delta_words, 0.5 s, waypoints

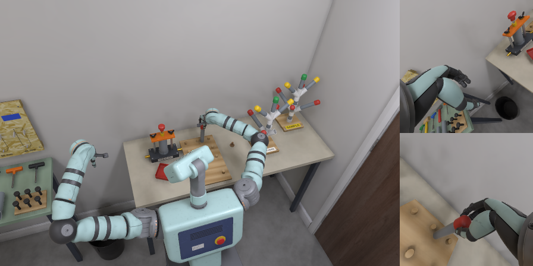R 64 1266 1280, -1 100 4, -30 -4 95, 21, tips 14 23 104, 22 57 105, 3 56 105. L -434 1055 833, 0 100 0, 31 0 -95, 40, tips 12 -13 105, 20 -66 106, 5 -65 105. Base. Camera 1417, 2 72 69, 100 -3 0

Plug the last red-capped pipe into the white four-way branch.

R right 2 up 37 near 1 tipaway 0 close 14t501522493i496489497m501489496 L away 2 tipaway 0 open 1t500500500i500499500m500500500 B500500500
